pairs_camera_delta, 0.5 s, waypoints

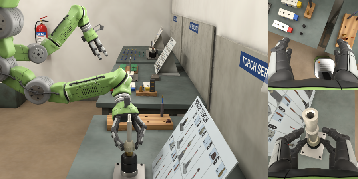R -15 183 1061, 16 86 -48, -97 6 -22, 48, tips 18 -32 146, 18 32 147, -18 24 149, -18 -23 149. L -191 -201 1757, 43 82 37, 30 25 -92, 126, tips 18 74 147, 18 -74 147, -18 -74 147, -18 74 147. Base. Camera 1363, 1 -97 -26

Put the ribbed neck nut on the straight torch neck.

R: position x=-1 y=+2 z=+0 rotation rx=+0.2 ry=+3.7 rz=+1.5 grip=-1 index index_x=+0 index_y=+0 index_z=+0 middle middle_x=+0 middle_y=+11 middle_z=+0 ring ring_x=+0 ring_y=-10 ring_z=+0 | L: position x=+0 y=+0 z=+0 index index_x=+0 index_y=+0 index_z=+0 ring ring_x=+0 ring_y=+0 ring_z=+0 | base forward=+0 left=+0 turn_left=+0.0
